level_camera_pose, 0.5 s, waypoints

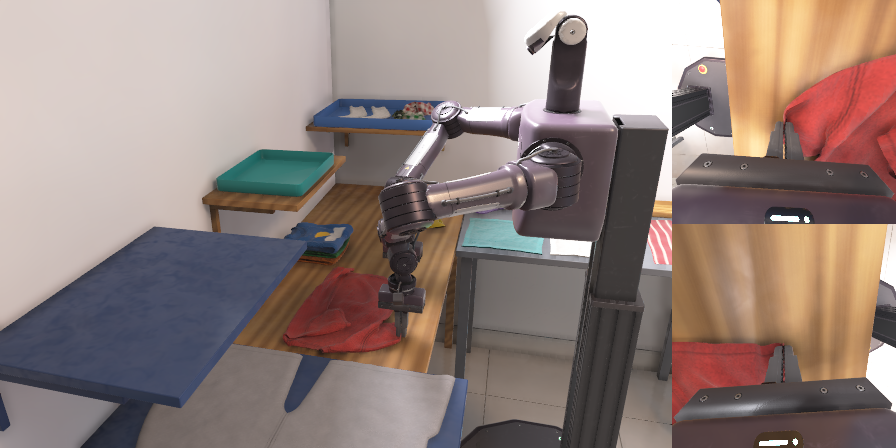R 174 826 1522, 0 100 0, 94 0 -33, 2. L 142 825 1241, 0 100 0, -95 0 30, 2. Base. Camera 1624, -1 39 92, 100 3 0
R544706630500600500594500467002 L535706560500600500405500530002 B500500500

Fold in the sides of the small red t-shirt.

R544705630500600500594500467000 L542704557500600500404500529000
